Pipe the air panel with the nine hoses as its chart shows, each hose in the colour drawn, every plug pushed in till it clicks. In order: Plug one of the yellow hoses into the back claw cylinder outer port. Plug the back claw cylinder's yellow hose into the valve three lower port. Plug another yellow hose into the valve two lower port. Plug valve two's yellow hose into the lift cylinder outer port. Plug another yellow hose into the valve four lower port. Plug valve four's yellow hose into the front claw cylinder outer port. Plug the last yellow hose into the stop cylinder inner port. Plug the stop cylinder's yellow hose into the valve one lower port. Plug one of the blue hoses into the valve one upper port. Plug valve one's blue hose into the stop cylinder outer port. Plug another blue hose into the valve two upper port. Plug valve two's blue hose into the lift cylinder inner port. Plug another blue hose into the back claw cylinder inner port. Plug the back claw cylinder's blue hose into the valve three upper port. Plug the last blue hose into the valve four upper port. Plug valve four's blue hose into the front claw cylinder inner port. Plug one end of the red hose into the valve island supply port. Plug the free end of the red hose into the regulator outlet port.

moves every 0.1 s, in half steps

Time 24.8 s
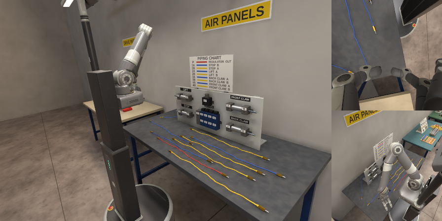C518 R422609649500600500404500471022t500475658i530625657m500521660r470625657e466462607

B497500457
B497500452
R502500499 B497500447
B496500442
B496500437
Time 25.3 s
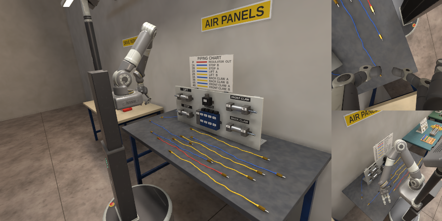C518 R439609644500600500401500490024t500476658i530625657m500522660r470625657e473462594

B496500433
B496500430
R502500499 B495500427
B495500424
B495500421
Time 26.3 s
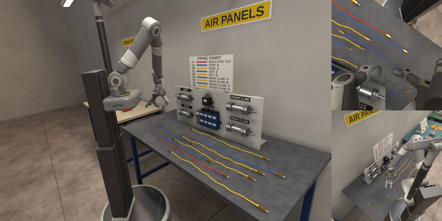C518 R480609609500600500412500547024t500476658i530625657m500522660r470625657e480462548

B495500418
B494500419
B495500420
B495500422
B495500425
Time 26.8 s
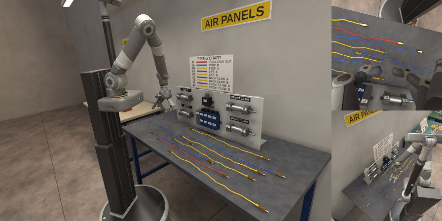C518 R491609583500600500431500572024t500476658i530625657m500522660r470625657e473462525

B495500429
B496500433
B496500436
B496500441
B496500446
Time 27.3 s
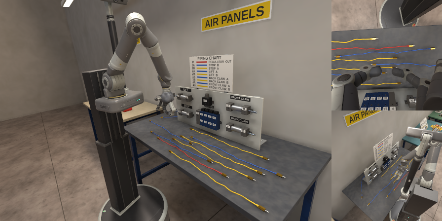C518 R494609560500600500451500587024t500476658i530625657m500522660r470625657e462462509

R499500502 B496500451
B497500456
B498500462
B498500469
B498500475
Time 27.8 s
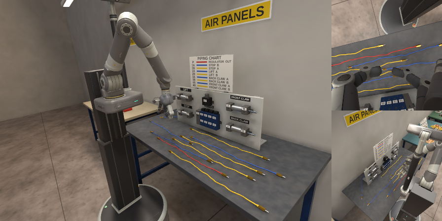C518 R493609545500600500466500594024t500476658i530625657m500522660r470625657e453462500

B498500481
B499500487
R501500502 B500500494
B503500499
B510500501
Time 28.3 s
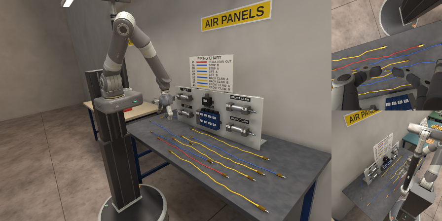C518 R492609542500600500470500595024t500476658i530625657m500522660r470625657e451462498

B520500501
B530500502
B539500503
B547500503
B554500502
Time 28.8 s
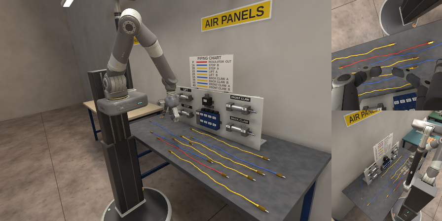C518 R504609528500600500470500595024t500476658i530625657m500523660r470625657e462462484

B559500501
R501500498 B563500501
B565500501
B566500501
B565500500
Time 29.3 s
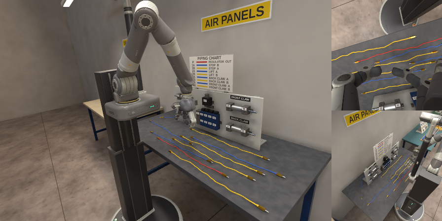C518 R526609501500600500470500595024t500476658i530625657m500523660r470625657e485462457

B563500500
B559500500
B553500500
B546500500
B538500500
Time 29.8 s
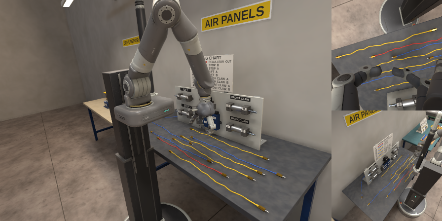C518 R547609477500600500470500595024t500476658i530625657m500523660r470625657e505462433

B529500500
B519500500
B509500500
hold
hold
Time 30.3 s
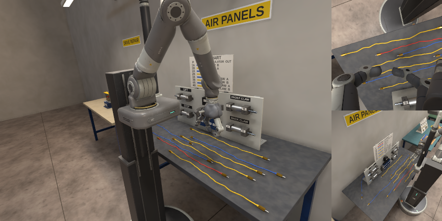C518 R552609470500600500469500595024t500476658i530625657m500523660r470625657e511462426

hold
hold
R527518499500510500500 B500500500
R555536497500520500500
R576550495500532500500
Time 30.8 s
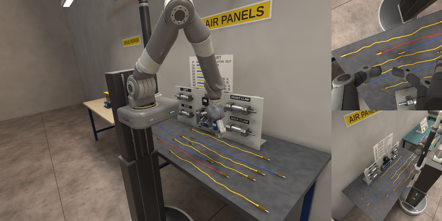C518 R558613470500600500477500597024t500476658i530625657m500523660r470625657e517466425

R586556494500542500500
R588560493499550498500
R590562493499558498500
R592562494499562498500
R594562494499562498500e557572511
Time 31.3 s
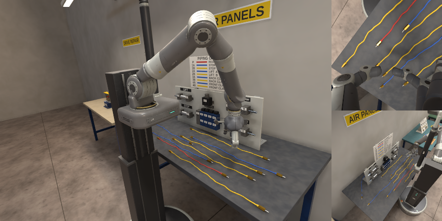C518 R583630468499600500527500596024t500476658i530625657m500523660r470625657e536485427

R592560494499562498500e553574510
R591560492499558498500
R591560492499552496500
R588560495499546496500
R577552494499536496500
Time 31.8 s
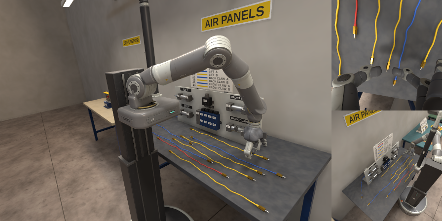C518 R608648466499600500572501569024t500476658i530625657m500523660r470625657e550507432

R562542497501524496500
R534522496501512498500
hold
hold
R500498500499500498500
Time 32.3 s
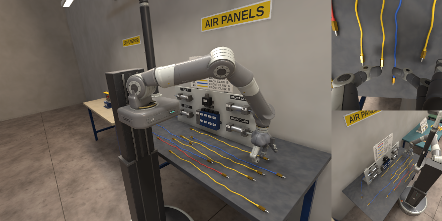C518 R616653466499600500580500560024t500476658i530625657m500523660r470625657e553515434

hold
hold
R491532490
R484562482499502498500
R485566484
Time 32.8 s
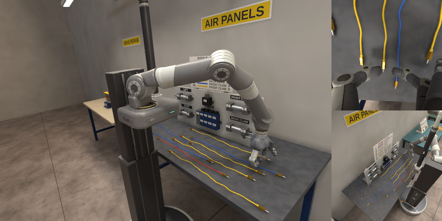C518 R615660464500600500580500560024t500476658i530625657m500523660r470625657e554519434

R491556490
R494546495e503538495
R499536498
R499520498
hold
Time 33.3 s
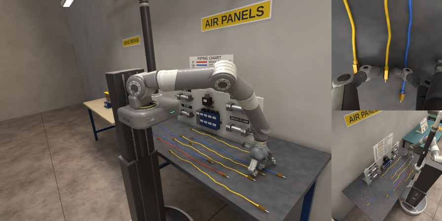C518 R614672462500600500580500560024t500476658i530625657m500523660r470625657e555528433

hold
hold
hold
Rt500507500m500495500
hold
Rm500495500
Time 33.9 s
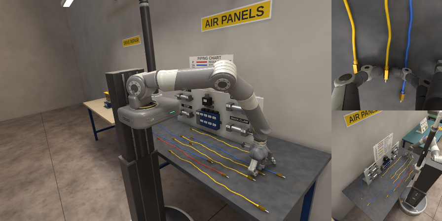C518 R614672462501600500580500560016t500480658i530625657m500519660r470625657e555528433

Rm500495500
Rt500502500m500495500
Rt500503500m500495500
Rt500504500m500495500
Rt500502498i500499501m500496498r500499501
Ri500497503m500495497r500497502
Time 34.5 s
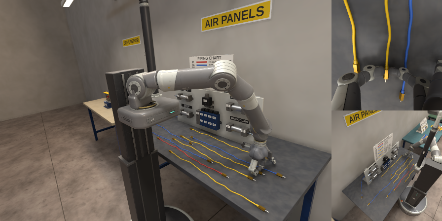C518 R614672462501600500580500560007t500484658i530625657m500514661r470625657e555528433

Rt500503498m500494497r500497503
Rr500496503
Rt500504498i500498502m500494497r500495504
R500500500i500497502m500493497r500497503
hold
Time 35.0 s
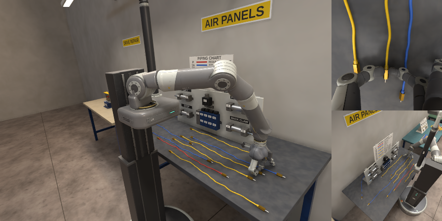C518 R614672462501600500580500560006t500483658i530620661m500513660r470615665e555528433

Rt500505497i500498502m500492496r500503497
Rt500506497i500495504m500491495r500502498
hold
Rt500507496i500497502m500489494r500502498
Ri500498501
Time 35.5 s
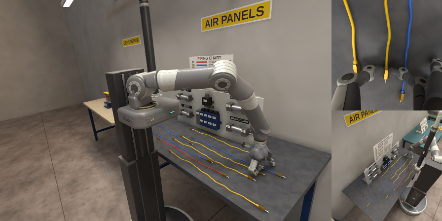C518 R614672462501600500580499560006t500483658i530615665m500513660r470614666e555528433

R500492500t500508496i500497502m500488493r500502498
R498476501500498500500i500495503m500487493
R499460504500492500500
R497448511498482499500t500509495i500496502m500485492r500504497
R494444531494470495500
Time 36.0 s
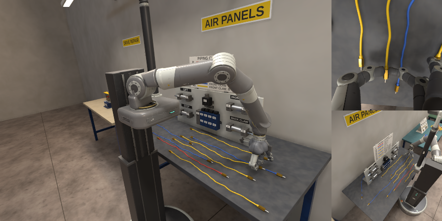C518 R613662464502600499574499568006t500484658i530609668m500513660r470611668e554520433

R491446557493456492500t500510494i500498501m500484490r500504497
R487452577491444492500
R485460584487438491500t500511494i500498502m500482490r500502498
R487466583485436492500e507460567
R485468579483436492500t500512493i500497502m500481488r500502498e504466565
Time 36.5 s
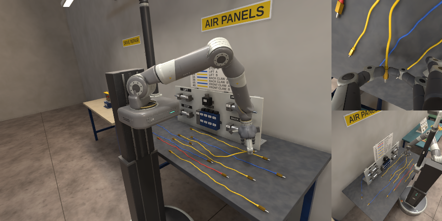C518 R610650485513599492526504597005t500484658i530607670m500512661r470609669e555506447

R485470577482436495500e502464570
R487470579482436495500t500513492i500497501m500480487r500504497e499466575
R488468581480438495500e495468576
R485468584478438496500t500514492i500498501m500479486r500504497e494474579
R487470585476440497500t500514491i500498501m500478485
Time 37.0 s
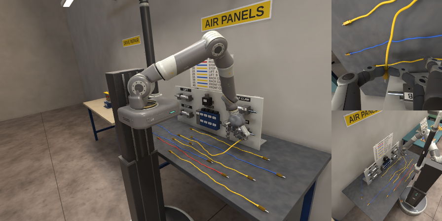C518 R607642508525596485466523591005t500484658i530603672m500512661r470608670e555497468

R490476586479444498500
R498494573481456499500t500515491i500498502m500476484r500503498
R509520545485468498500
R514536521491480498500t500516490i500497502m500475483
R516536504
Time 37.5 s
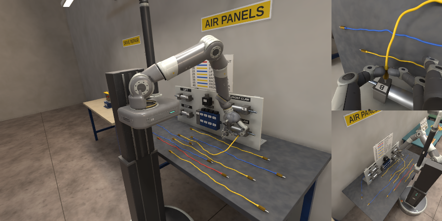C518 R609645521531593481439535571005t500484658i530600674m500512661r470608670e555500485

R512524499500498500500m500474481r500501499
R503510497t500517489i500498501m500473481
hold
Rt500518488i500497501m500472479r500502498
hold
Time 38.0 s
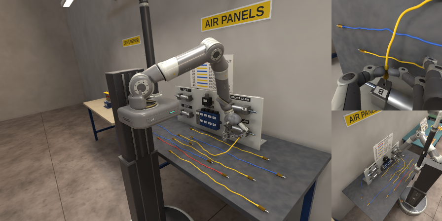C518 R609647521531593481439535571005t500484658i530597675m500512661r470604673e556503485

hold
R502500501i500498501r500505497
R507498504
R510498505
R508500506
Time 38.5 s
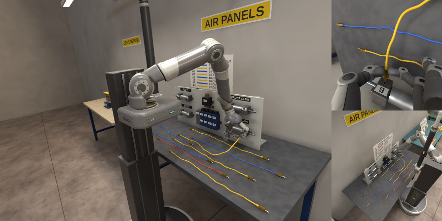C518 R611647522531593481439535571005t500484658i530594676m500512661r470608671e556503485

R506500505
R506498505
R506496507
R504496507
R505492511
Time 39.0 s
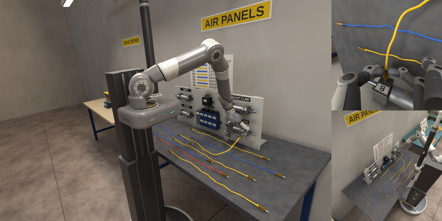C518 R612647522531593481439535571005t500484658i530594676m500512661r470608670e556504486

R508490512
R508490514
R511492516
R513492517501498498500
hold
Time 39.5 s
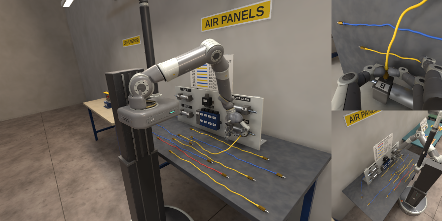C518 R613646523531593481439535571005t500484658i530594676m500512661r470608670e556504486

hold
R507496508t500512493m500480488
R504498505t500503499m500495498
R502498501t500499500m500501500
R499500498t500497500m500502500
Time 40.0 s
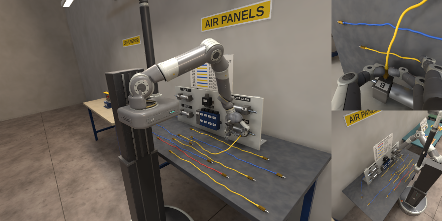C518 R613646524532593481439535571007t500483659i530594676m500513661r470608670e556504486

R493504492500502500500t500496500m500504500
R485508485499506502500t500495500m500504500
R482508482499508502500m500504500
R483508484501508502500t500499500i500509496r500505497
R491504490t500501499i500517491m500501499r500507495
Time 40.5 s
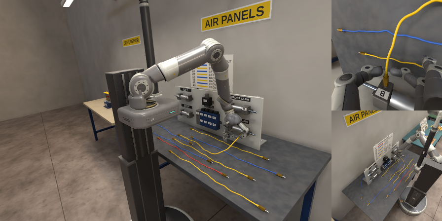C518 R609648520529593479442534574016t500479659i530599675m500518661r470609669e556503486

R497500497500502500500i500517490
Ri500516489r500511491
Ri500514489r500509492
Ri500511491r500509492
Ri500507494r500509492
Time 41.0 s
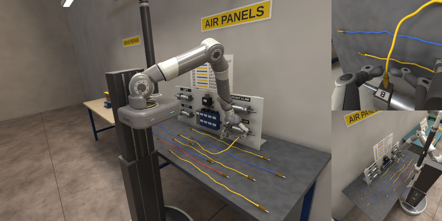C518 R609648520529593479443535574015t500480658i530622659m500518660r470618663e556503485

Rt500504500i500504497m500496500r500508493
Rt500505500m500495500
hold
Rt500504500m500495500
Rt500504500m500495500r500502498
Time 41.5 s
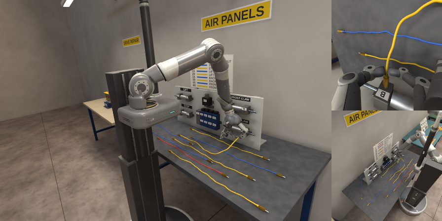C518 R609648520529593479443535574004t500485658i530625657m500512660r470623659e556503486

R500500500m500495500
Rt500504500m500495500
Rt500501499m500498499
Rt500507495i500496503m500488493r500501499
Rt500514491i500493506m500478485r500498502
Rt500518488i500493506m500472480r500494505
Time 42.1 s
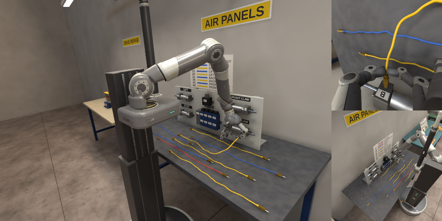C518 R609648520529593479443535574000t500487658i530621660m500509660r470620661e556503486

Ri500492506r500492506
Ri500492506m500476483r500491506
R505500503t500514491i500492506m500478485r500493505
R508498506t500511494i500492505m500482489r500492505
R509498510t500508496i500492505m500487493r500492505
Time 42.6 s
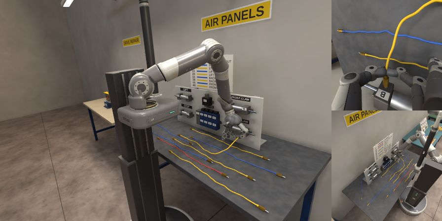C518 R610648520529593479443535574000t500489657i530610669m500507659r470609669e556504486

R510498512t500509495i500492505m500485491r500492505
R512496513t500511493i500492505m500482488r500494503e502506499
R515496516t500513492m500479486e502508501
R518496518t500515490i500497501m500477484e502508501
R518496520t500516489m500475482r500497501
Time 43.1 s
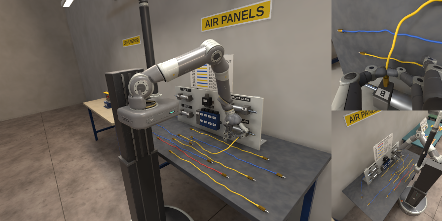C518 R610648521529593479443535575000t500489657i530599675m500507659r470600674e557505486

R519496522i500499500r500496502
R521494521t500516490i500497501
Ri500496502r500497501
hold
hold
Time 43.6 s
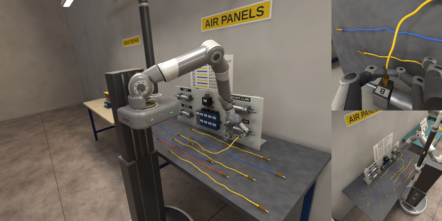C518 R611648522529593479443535575000t500489657i530596676m500507659r470595676e557506486

R511496509t500513491i500502499m500478485r500503499
R508498506t500503496i500514492m500492493r500514493
R505498503t500491502i500522487m500509500r500521487
R501496502t500487503i500518489m500515502r500524484
R497488503t500487502i500516489m500516502r500516489
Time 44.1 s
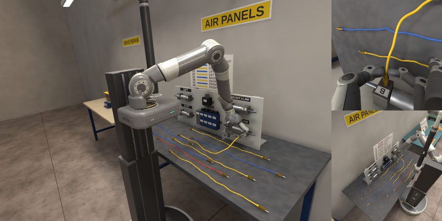C518 R611647522530593480443535574009t500482658i530614666m500515659r470615665e557505486

R490478503i500511491r500510492
R487468506498498501500t500496499m500503500
R481462507499496502500t500500499
R467462508499492504500r500504496
R451462504497490505500
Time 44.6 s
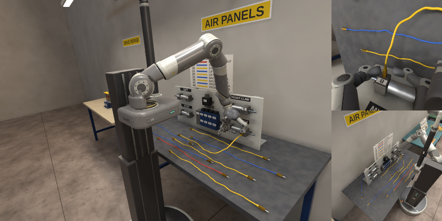C518 R606639524529594480439534572025t500475657i530624657m500523660r470622660e554497485

R430466502498486507500m500499500
R413472502496482507500
R406476498496480507500
R402478499496480509500
R407482496496484509500e479466493
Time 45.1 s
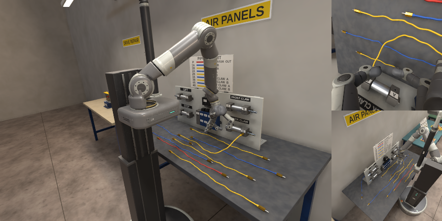C518 R582631524526595482426532559024t500475657i530625657m500523660r470622660e546483485

R419488494498490507500
R453494495499494502500
hold
R500502500
hold
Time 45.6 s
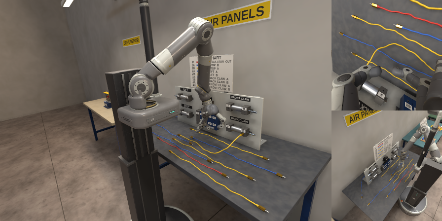C518 R571629523525595482422531555024t500475657i530625657m500523660r470622660e543479484

hold
hold
B500500501
B500500506
B500500515
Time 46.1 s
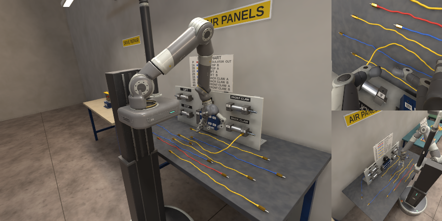C518 R571629524525595483422531554024t500475657i530625657m500522660r470622660e544479485

B500500526
R499500502 B500500537
R499500502 B500500546
B500500554
R498500501 B500500561
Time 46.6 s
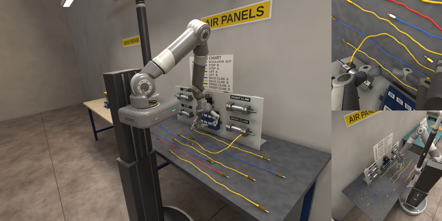C518 R564629541527595487414530542024t500475657i530625657m500522660r470622660e542479498

B500500568
B500500573
R498498501 B500500576
B500500577
B500500577
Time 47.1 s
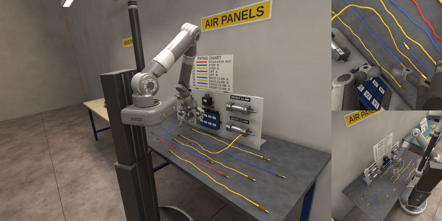C518 R542629569530595495406531516024t500475657i530625657m500522660r470622660e534479522

B500500576
B500500573
B500500568
B500500562
B500500555
